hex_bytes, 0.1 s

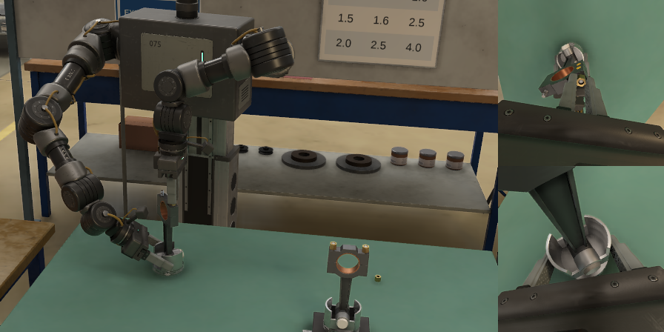R -181 936 1639, 81 57 13, 16 0 -99, 80. L -161 748 1609, 0 100 1, -15 1 -99, 14. Camera 969, 1 38 93, 100 -4 0

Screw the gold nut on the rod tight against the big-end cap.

80080080080080080065D800800800800804A95EC0
